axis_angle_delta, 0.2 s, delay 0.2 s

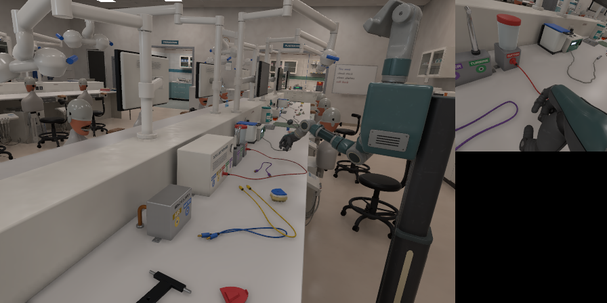R 565 -494 963, 26 28 -92, 72 -69 0, 13, tips 17 27 106, 17 67 108, 7 43 75, -10 40 66, -21 39 59. Base. Camera 31 1048 1385, 49 -83 -27, -85 -52 6

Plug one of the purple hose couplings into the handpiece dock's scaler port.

position: -0.1 0.0 0.0; rotation: 0.81 0.44 -0.39 0.1; gripper: 1.3; thumb: 0.0 0.0 0.0; index: 0.0 0.0 0.0; middle: 0.0 0.0 0.0; little: 0.0 0.0 0.0
base: 0.3 0.0 2.1
